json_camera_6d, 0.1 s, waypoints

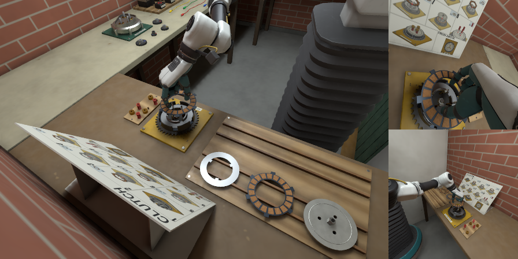R -57 -97 660, 6 64 76, -90 37 -24, 28, tips 16 13 126, 21 78 126, 6 35 76, -9 33 67, -20 32 66. Base. Camera 558, -6 -64 -76
{"arm": {"position": [-0.057, -0.097, 0.660], "rotation": [0.436, 0.670, -0.601, -0.898, 0.368, -0.241], "gripper": 0.028, "thumb": [0.016, 0.013, 0.126], "index": [0.021, 0.078, 0.126], "middle": [0.006, 0.035, 0.076], "ring": [-0.009, 0.033, 0.067], "little": [-0.020, 0.032, 0.066]}, "base": [0.000, 0.000, 0.000]}

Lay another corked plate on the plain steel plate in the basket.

{"arm": {"position": [-0.057, -0.098, 0.659], "rotation": [0.445, 0.666, -0.599, -0.894, 0.373, -0.249], "gripper": 0.059, "thumb": [0.014, -0.008, 0.124], "index": [0.022, 0.097, 0.125], "middle": [0.006, 0.035, 0.076], "ring": [-0.009, 0.033, 0.068], "little": [-0.018, 0.033, 0.066]}, "base": [0.015, 0.001, -0.045]}
